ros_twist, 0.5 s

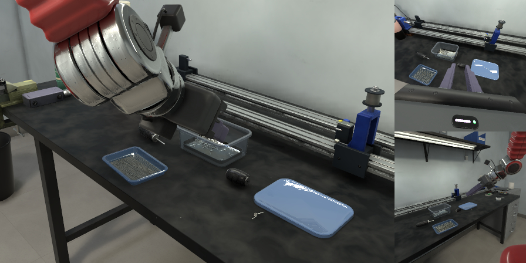R 244 -448 156, 71 -38 -59, -54 -83 -12, 30. Camera -323 -431 416, 91 0 -42, 1 -100 1

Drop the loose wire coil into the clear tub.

twist: {linear: {x: -0.056, y: -0.068, z: -0.109}, angular: {x: 0.14, y: 0.35, z: -0.58}}
gripper: {position: 0.030}
